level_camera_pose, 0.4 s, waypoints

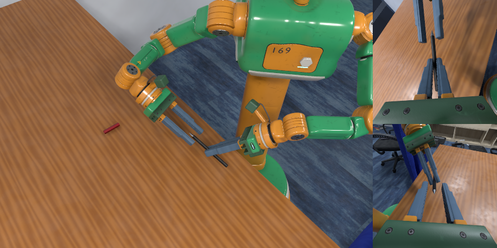R 37 798 605, 75 45 -48, -56 5 -83, 30. L 82 829 579, -82 56 8, 34 37 86, 7. Camera 894, 2 78 63, 100 -2 0
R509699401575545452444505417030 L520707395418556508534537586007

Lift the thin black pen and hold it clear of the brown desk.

R497697409566557451432517429030 L520707392417556507535542584000
